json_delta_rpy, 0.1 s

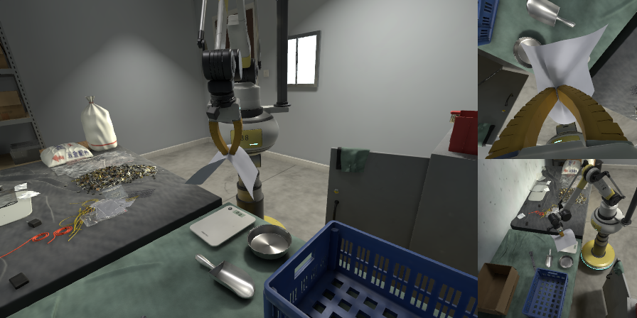R 519 -51 338, -24 1 -97, -7 -100 1, 1. Camera 1204 13 565, -94 -5 -34, -3 100 -6

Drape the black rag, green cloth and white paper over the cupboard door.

{"arm": {"position": {"x": 4.8, "y": 23.1, "z": 4.7}, "rotation": {"roll": 0.0, "pitch": -0.1, "yaw": 2.0}, "grip": 0.04}}
